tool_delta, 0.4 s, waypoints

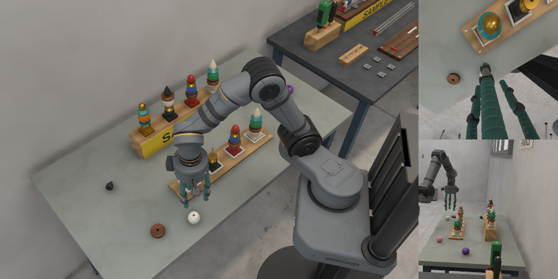R -51 1065 674, 1 100 1, 61 -2 79, 61. Base. Camera 2027, 0 76 65, 100 0 0

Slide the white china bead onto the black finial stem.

R485462561502501488500 B500500500
